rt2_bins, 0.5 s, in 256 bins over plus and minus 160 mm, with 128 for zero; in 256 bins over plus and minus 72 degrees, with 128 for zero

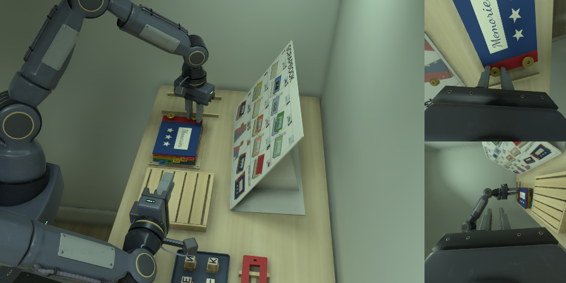R 493 113 216, -8 100 0, 0 0 -100, 15. L 404 538 52, 0 0 -100, -98 22 0, 22. Base. Camera 784 -551 966, -21 72 -66, 95 30 2

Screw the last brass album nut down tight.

0 128 128 128 128 128 128 220 128 128 128 128 128 86 255 128 128 128
